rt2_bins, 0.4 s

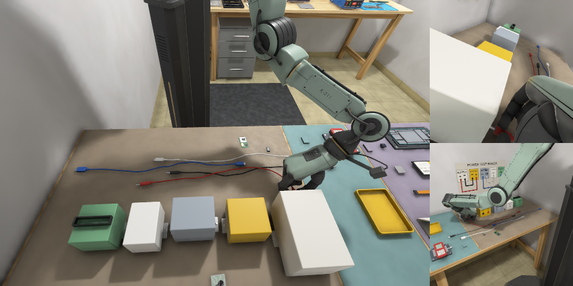R 520 -317 23, 12 -21 -97, -86 -52 1, 0, tips 19 43 128, 25 66 132, 8 55 75, -14 52 67. Base. Camera 453 -673 564, -33 56 -76, 84 54 3

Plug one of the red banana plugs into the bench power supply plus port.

0 132 125 128 128 128 128 255 128 128 128 128 128 128 128 128 128 128 128 128 128 128 128
